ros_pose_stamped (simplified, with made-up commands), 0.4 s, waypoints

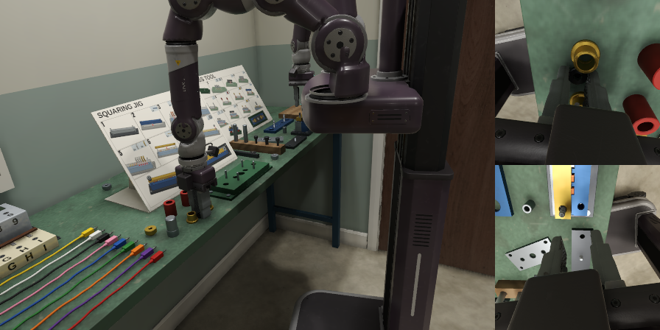R 223 -440 953, 0 1 -100, -100 3 0, 31. L 388 244 834, -1 0 -100, 93 -38 -1, 21. Base. Camera 24 952 1263, 29 -88 -37, -96 -28 -8
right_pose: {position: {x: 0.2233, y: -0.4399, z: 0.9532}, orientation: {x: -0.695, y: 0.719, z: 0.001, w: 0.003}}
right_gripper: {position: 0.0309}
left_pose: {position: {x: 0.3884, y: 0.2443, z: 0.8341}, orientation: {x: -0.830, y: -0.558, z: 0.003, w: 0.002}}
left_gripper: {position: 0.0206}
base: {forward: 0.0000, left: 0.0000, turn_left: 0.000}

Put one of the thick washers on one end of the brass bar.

left_pose: {position: {x: 0.3882, y: 0.2445, z: 0.9021}, orientation: {x: -0.830, y: -0.557, z: 0.003, w: 0.001}}
left_gripper: {position: 0.0097}
